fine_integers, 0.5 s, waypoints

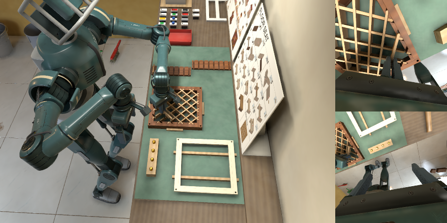R 360 -298 1188, 0 0 -100, 0 -100 0, 110. L 412 3 921, -1 1 -100, -62 -79 0, 5. Base. Camera 638 -868 2057, -14 60 -79, 98 20 -2
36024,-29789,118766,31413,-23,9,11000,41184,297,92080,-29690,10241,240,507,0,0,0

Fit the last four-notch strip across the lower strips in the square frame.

36026,-29775,118767,31419,-32,2,11000,41350,-233,91320,-29807,10009,228,0,0,16,0
